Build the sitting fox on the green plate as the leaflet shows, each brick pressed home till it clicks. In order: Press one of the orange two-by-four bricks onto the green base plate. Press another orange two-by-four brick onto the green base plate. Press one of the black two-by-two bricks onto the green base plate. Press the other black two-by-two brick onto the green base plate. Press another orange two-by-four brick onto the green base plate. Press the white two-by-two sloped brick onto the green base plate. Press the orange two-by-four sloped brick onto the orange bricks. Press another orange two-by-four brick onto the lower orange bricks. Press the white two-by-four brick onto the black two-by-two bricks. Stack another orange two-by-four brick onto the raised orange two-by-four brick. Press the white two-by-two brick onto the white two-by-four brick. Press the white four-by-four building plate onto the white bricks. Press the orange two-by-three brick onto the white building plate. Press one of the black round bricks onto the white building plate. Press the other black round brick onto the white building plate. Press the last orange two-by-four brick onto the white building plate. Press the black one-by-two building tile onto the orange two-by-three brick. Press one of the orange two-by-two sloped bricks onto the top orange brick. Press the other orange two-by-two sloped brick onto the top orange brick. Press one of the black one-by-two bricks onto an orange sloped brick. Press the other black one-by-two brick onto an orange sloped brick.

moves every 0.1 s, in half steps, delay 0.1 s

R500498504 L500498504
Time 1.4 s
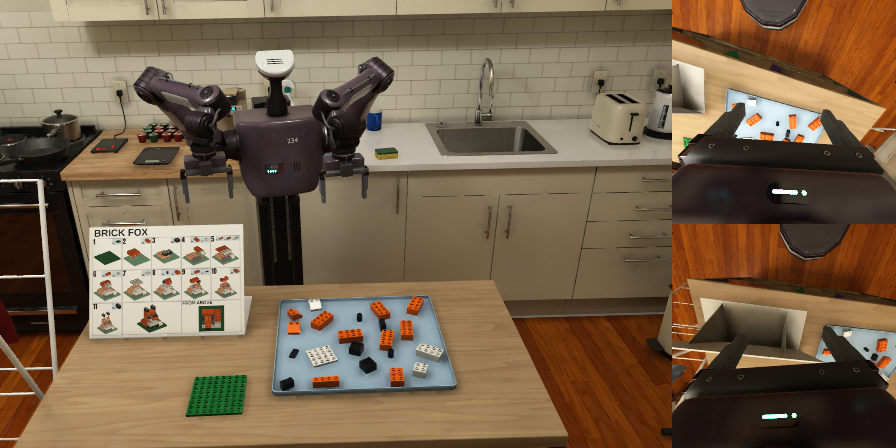C526 R408670643500600500597500524110e362603703 L503676651500600500597500524110e529602725

R500494504 L500494504
R502484502e506484496 L502484502e498486494
R502470502e504468494 L502470502e500470494
R500456504e504458494 L502458504e498460494
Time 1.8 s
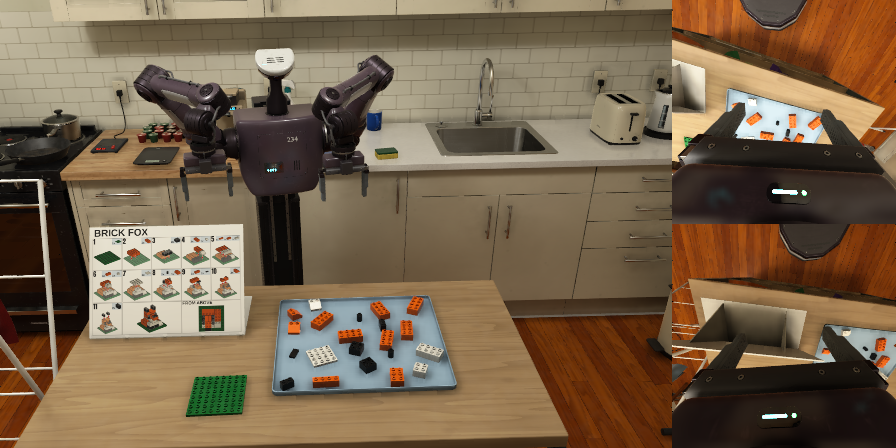C526 R408668642500600500597500524110e362601703 L503673651500600500597500524110e529601725

R500448504e508456498 L500448504e492458496
R502448504e510456498 L500448502e492458496
R502452502e508456496 L500454502e494460496
R502456502e506458496 L500458504e496460496
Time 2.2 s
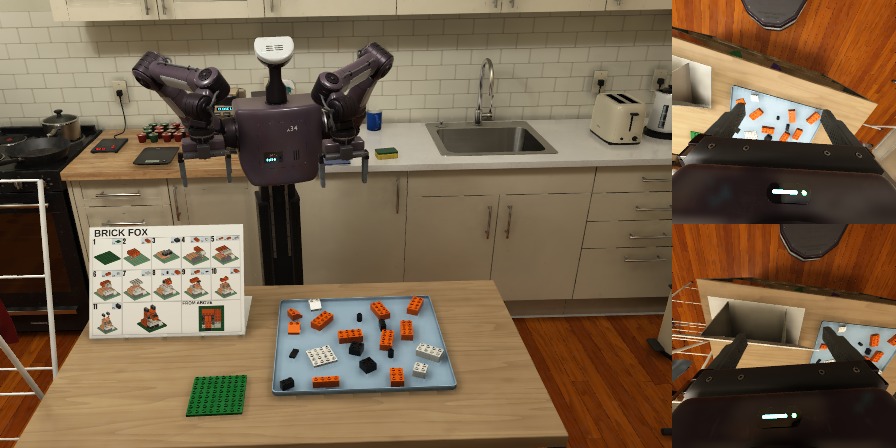C526 R408657643500600500597500524110e362592703 L503662651500600500597500524110e528592725

R500462502e504460494 L500460504e498462496
R500460504e504460496 L502460504e498462494
R500460504e504460496 L502460502e498462494
R502458504e504460494 L500460502e498462494
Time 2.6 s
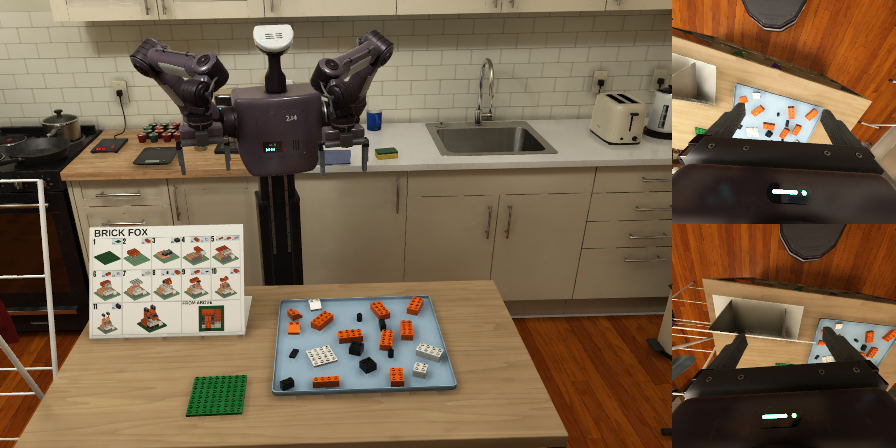C526 R408647643500600500597500524110e362580704 L503652651500600500597500524110e528580725

R502460502e504460494 L500462504e498462494
R500468502e500464492 L500470504e502464494
R500484504e498478492 L502484504e502478494
L502494502
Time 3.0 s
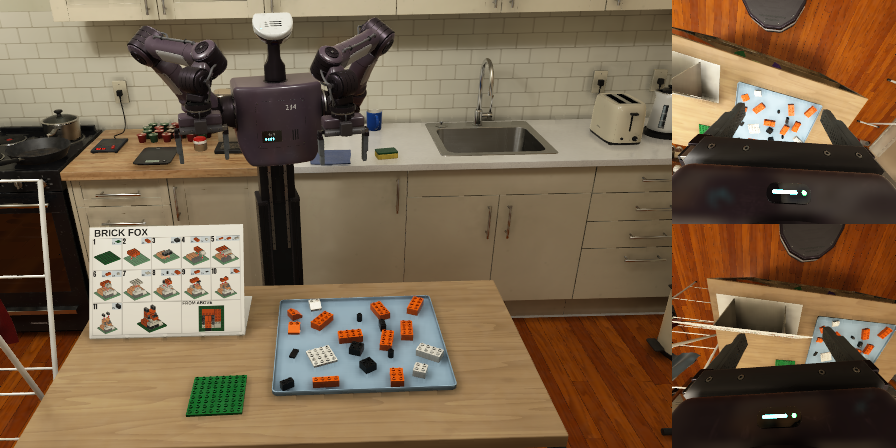C526 R408641643500600500597500524110e362574703 L503646651500600500597500524110e528574725

hold
hold
hold
hold
B501499503
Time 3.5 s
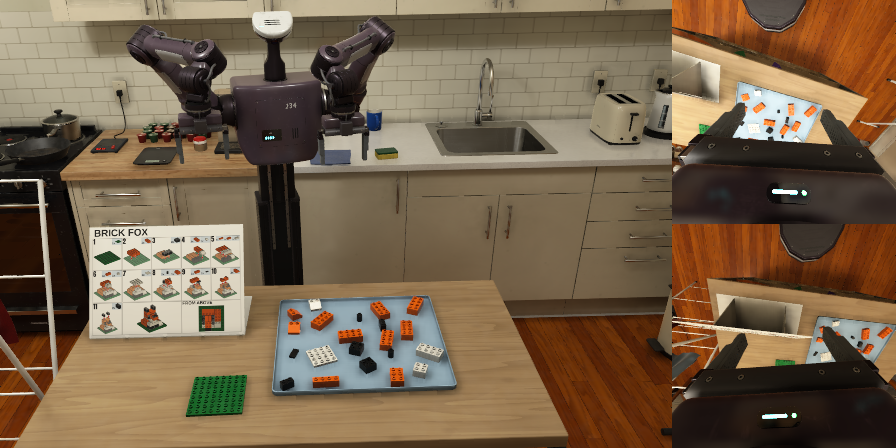C526 R408641643500600500597500524110e361573703 L503646651500600500597500524110e529573725

B502498509
B504496519
B506494529
R502498500 B507491538
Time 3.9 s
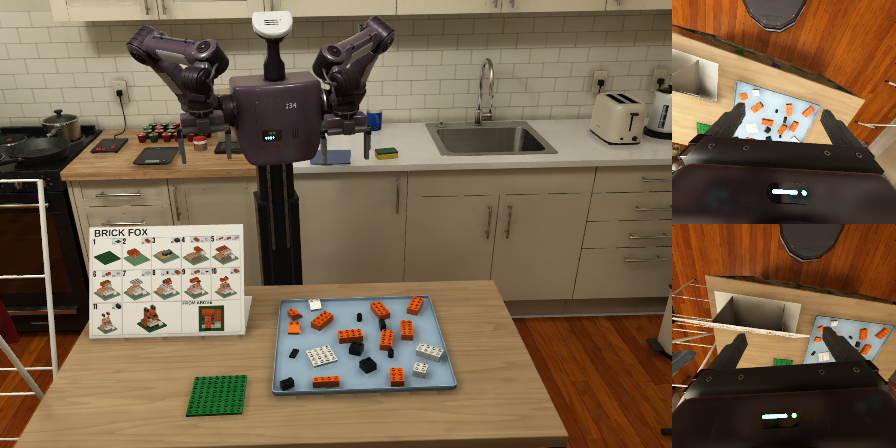C526 R410641641500600500596500527110e363573700 L505646652500600500596500527110e529573726

B509489546
B511488554
B513487561
B514486566
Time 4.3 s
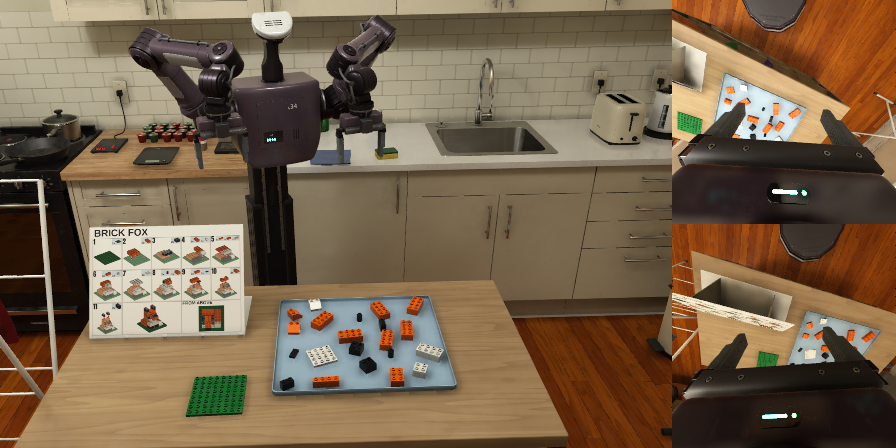C526 R427641631500600500591500542110e372573679 L519646657500600500591500542110e531573735

B515485571
B516484575
B516483578
B517483580
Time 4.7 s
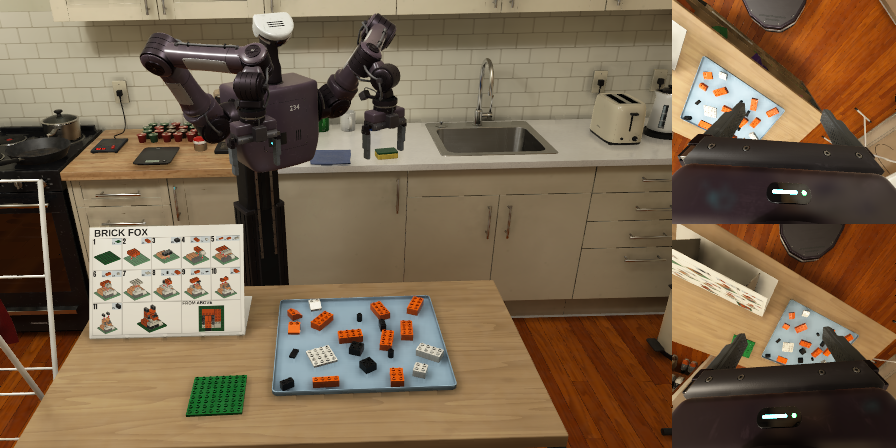C526 R449641623500600500581500558110e384573662 L534646666500600500581500558110e531573744

B517483580
B517483579
B516483577
B516484575
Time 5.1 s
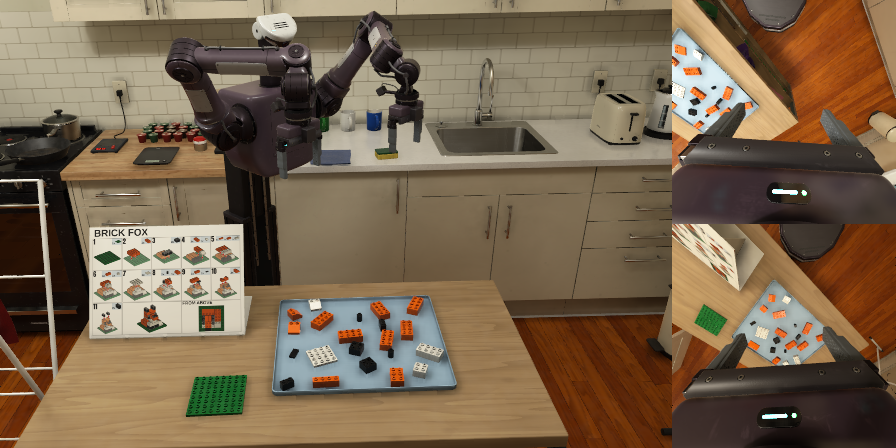C526 R478641619500600500565500576110e406573641 L550646682500600500565500576110e528573756

B515485571
B513486565
B512487559
B511489552
